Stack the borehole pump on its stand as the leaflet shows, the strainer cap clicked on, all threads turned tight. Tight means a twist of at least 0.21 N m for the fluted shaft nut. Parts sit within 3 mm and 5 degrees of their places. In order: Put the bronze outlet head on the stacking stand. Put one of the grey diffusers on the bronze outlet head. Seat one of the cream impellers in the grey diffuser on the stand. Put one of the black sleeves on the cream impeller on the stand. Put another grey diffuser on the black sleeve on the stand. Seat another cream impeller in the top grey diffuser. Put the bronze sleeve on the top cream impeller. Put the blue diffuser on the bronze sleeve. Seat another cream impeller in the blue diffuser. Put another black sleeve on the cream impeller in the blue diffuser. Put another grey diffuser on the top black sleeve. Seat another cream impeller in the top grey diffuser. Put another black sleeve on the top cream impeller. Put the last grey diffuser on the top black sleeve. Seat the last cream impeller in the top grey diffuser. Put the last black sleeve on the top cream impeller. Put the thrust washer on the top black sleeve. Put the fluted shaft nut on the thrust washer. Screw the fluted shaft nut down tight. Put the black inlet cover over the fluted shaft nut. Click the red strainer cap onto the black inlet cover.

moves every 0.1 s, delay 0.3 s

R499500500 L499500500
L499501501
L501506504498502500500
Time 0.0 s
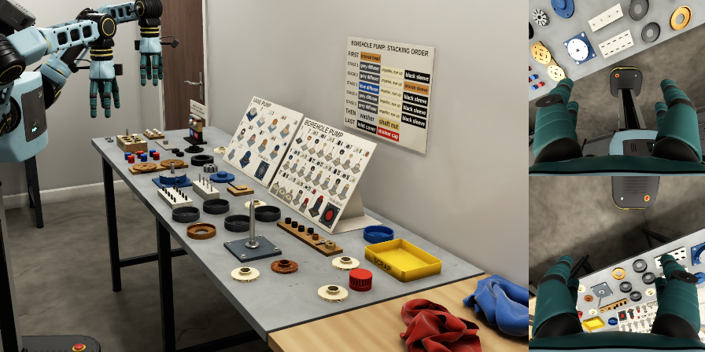C517 R389578658500600500496500600112t519434631i519566631m481566631r481434631e345538597 L408568734500600500504500400112t519566631i519434631m481434631r481566631e349529780

L505515509496504499500e506513517
R498499501 L510527515493507498500e509523529
L513538522489510495500e509535542
L516548528486512492500e505546552
L516555534484513489500e499557560
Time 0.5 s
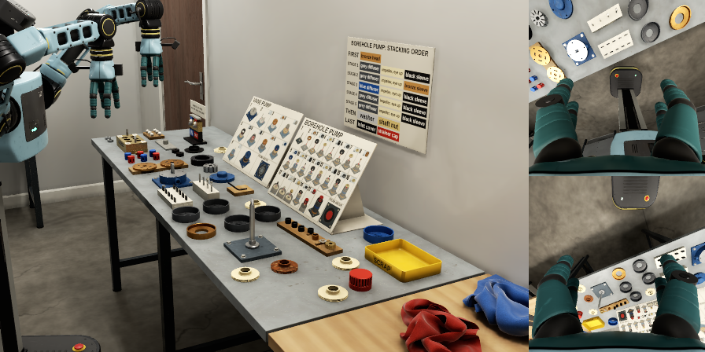C517 R389578658500600500496500600112t519434631i519566631m481566631r481434631e345538597 L409571736500600498501498400112t519566631i519434631m481434631r481566631e350532785

L514558539484512484500e489565563
L511557545485510480500e476571563
L506553550488508476500e461571559
L501547555492505473500e448568552
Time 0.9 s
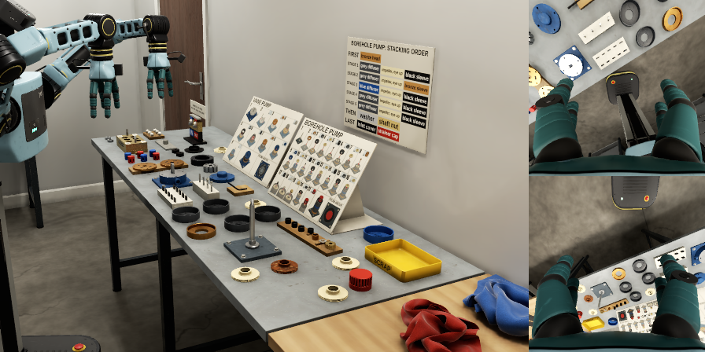C517 R389578658500600501496499600112t519434631i519566631m481566631r481434631e345538597 L415587744507598483487484402112t519566631i519434631m481434631r481566631e351549803

L495539558497502471500e439559542
L490531559502500472500e432547533
R499500499 L486522557507499474500
L484515550510499477500
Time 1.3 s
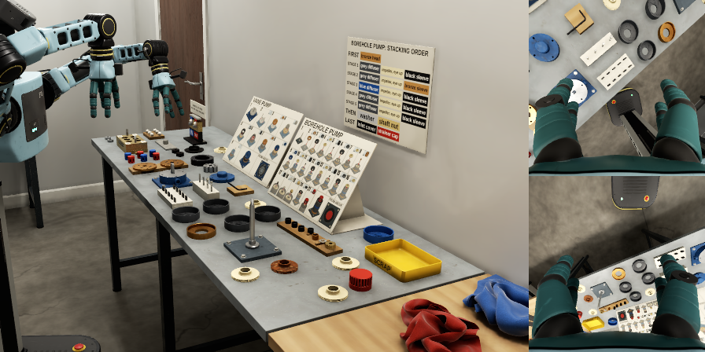C517 R389577658500600500496500600112t519434631i519566631m481566631r481434631e345538597 L418603759529590468473476407112t519566631i519434631m481434631r481566631e337570820

L484509540511499482500
L486505529509499487500
L491502518506499492500
hold
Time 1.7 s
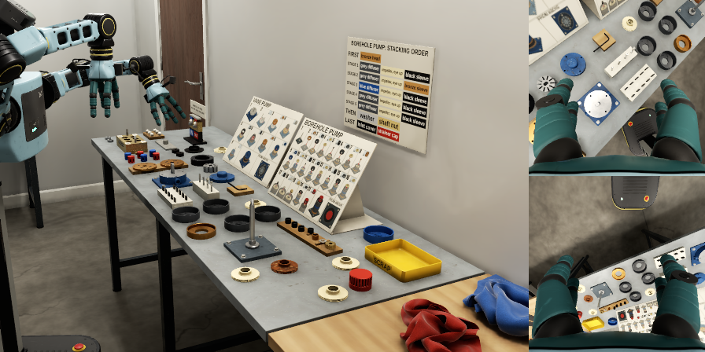C517 R389577658500600500496500600112t519434631i519566631m481566631r481434631e345538597 L415611777554580474469490406112t519566631i519434631m481434631r481566631e316580826

L497500503502500499500
hold
hold
hold
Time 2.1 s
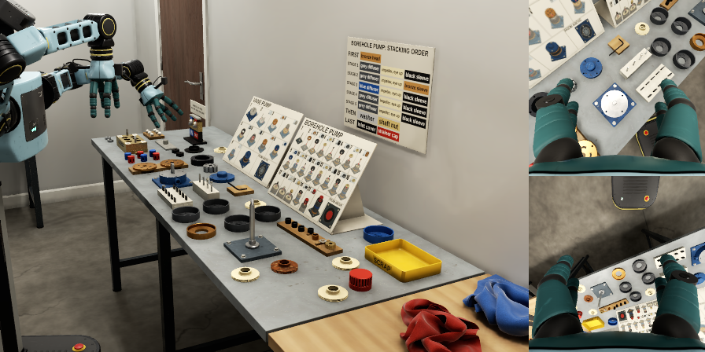C517 R389578658500600500496500600112t519434631i519566631m481566631r481434631e346538597 L412612783561576479469499405112t519566631i519434631m481434631r481566631e310581827

hold
hold
L498498499
hold
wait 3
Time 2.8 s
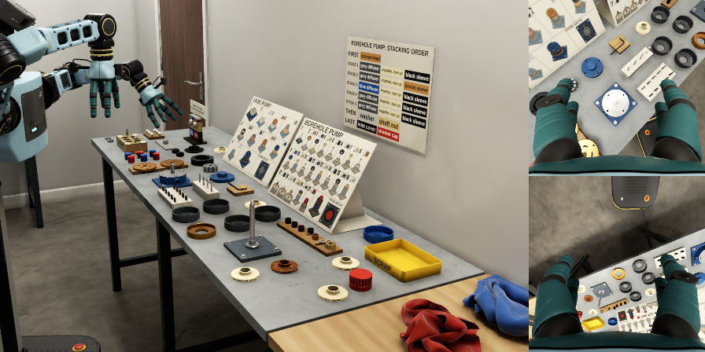C517 R389578658500600500496500600112t519434631i519566631m481566631r481434631e346538597 L412611783561577480469500405112t519566631i519434631m481434631r481566631e310581827

R499499498
R501499495500498498500
R504499488499495497500e493498497
R508499480498491495500e487496494
R511499471497488493500e480495492
R514498463496484491500e475496489
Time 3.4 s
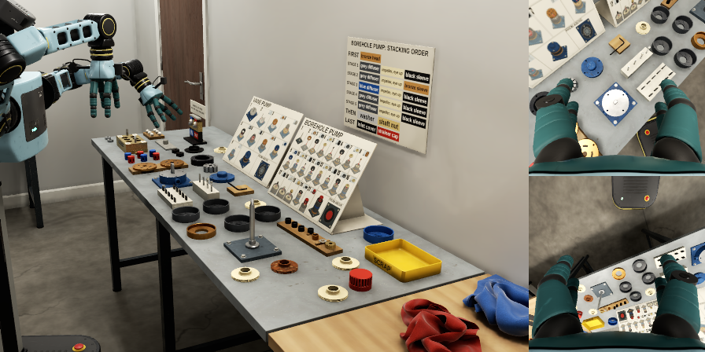C517 R390577658501600500495500600112t519434631i519566631m481566631r481434631e345538596 L412611783561577480469500405112t519566631i519434631m481434631r481566631e310581827

R515498454495480490500e469498486
R516497445494476489500e464500484
R514498437493472489500e460504482
R512500432491468488500e457508480
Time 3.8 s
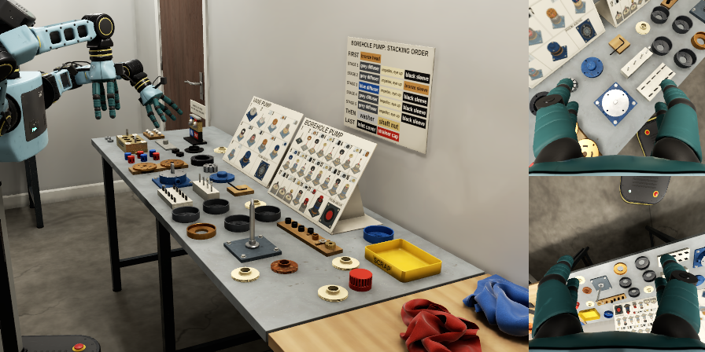C517 R394577649508600498482503598112t519434631i519566631m481566631r481434631e338537593 L412611783561577480469500405112t519566631i519434631m481434631r481566631e310581827

R509503428489464488500e456514479
R506507427488460489500e456520479
R503513429486456489500e457526479 L499500499
R502520434484452490500e461531479
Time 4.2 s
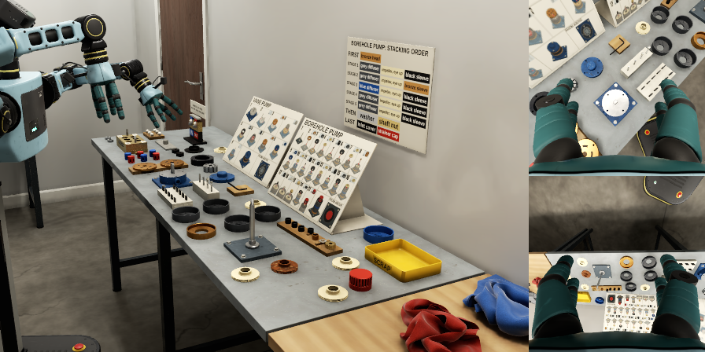C517 R399577629522598496453514587112t519434631i519566631m481566631r481434631e324539586 L412611783561577480469500405112t519566631i519434631m481434631r481566631e310581827

R502527443483448490500e466536480
R503533455481445490500e473541481
R505538467479441490500e480543483
R509540481477439489500e488544485
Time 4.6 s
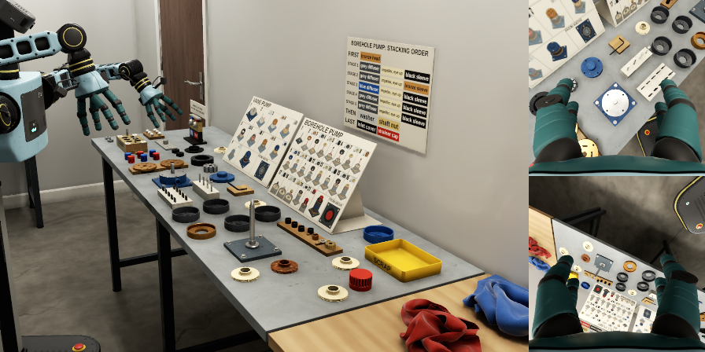C517 R401581607535594497421531553112t519434631i519566631m481566631r481434631e312549579 L412611783561577480469500405112t519566631i519434631m481434631r481566631e310581827

R513541495475437488500e495544487
R516539508474436487500e503543489
R518536518472436486500e508540491
R519531526472438485500e513535493
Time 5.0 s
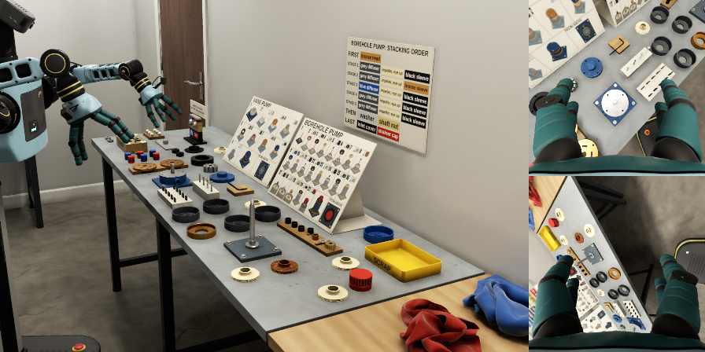C517 R403593597546589503412546489112t519434631i519566631m481566631r481434631e306563574 L412611783561577480469500405112t519566631i519434631m481434631r481566631e310581827

R519526532471441485500e517528495
R518521535472444484500e518522496
R515517535473449485500e518517497
R513513533475454485500e518513498
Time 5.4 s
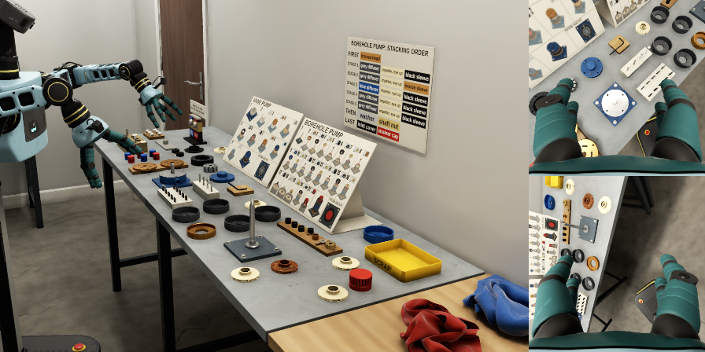C517 R410605603554583514458541419112t519434631i519566631m481566631r481434631e309574572 L412611783561577480469500405112t519566631i519434631m481434631r481566631e310581827

R510510530478461487500e515509499
R508507526481467488500e513506499
R506505521485474490500e511504499
R504504515489481493500e508503499
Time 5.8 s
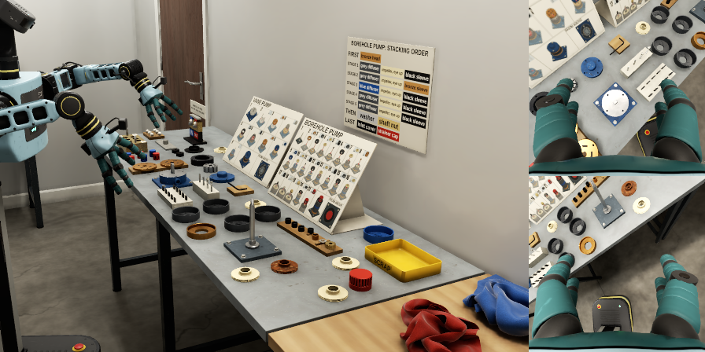C517 R415610613558579520506521402112t519434631i519566631m481566631r481434631e315579571 L412611783561577480469500405112t519566631i519434631m481434631r481566631e310581827

R501502509493488496500e505501500
Re503501499
hold
hold
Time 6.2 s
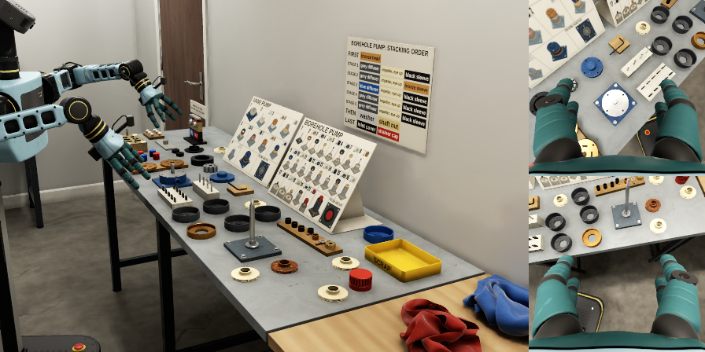C517 R417611620559577524534503406112t519434631i519566631m481566631r481434631e318580571 L412611783561577480469500405112t519566631i519434631m481434631r481566631e310581827

hold
hold
hold
hold
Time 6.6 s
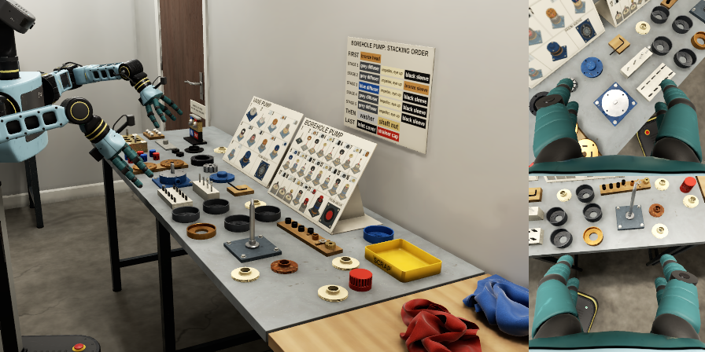C517 R417611620559577524537500407112t519434631i519566631m481566631r481434631e318580571 L412611783561577480469500405112t519566631i519434631m481434631r481566631e310581827

hold
R498499500
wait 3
B502502499
B508509496
B517519492
B527530488
R503500505499500500500 B534538484
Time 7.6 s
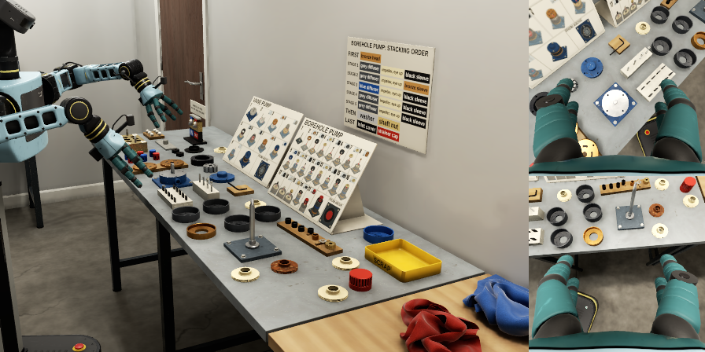C517 R417611620560577524537501407112t519434631i519566631m481566631r481434631e319580573 L413611783561577480468500405112t519566631i519434631m481434631r481566631e312581828

B537541482
R501500501 B537541483
B535538484
B529531487
